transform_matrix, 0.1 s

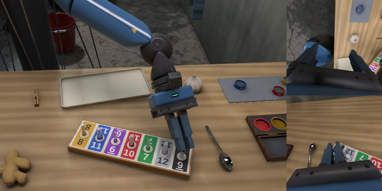R 716 -279 68, 64 -49 -59, -60 -80 0, 11. L 558 90 197, 8 -2 -100, 48 -87 6, 94. Camera 805 -637 546, -35 63 -69, 85 52 4
right matrix: 0.471 -0.605 0.642 0.716 -0.357 -0.796 -0.488 -0.279 0.807 0.001 -0.590 0.068; gripper: 0.011
left matrix: 0.873 0.482 0.081 0.558 0.485 -0.874 -0.022 0.090 0.060 0.059 -0.996 0.197; gripper: 0.094

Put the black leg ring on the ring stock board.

right matrix: 0.471 -0.604 0.643 0.716 -0.356 -0.797 -0.488 -0.279 0.807 0.001 -0.590 0.052; gripper: 0.000
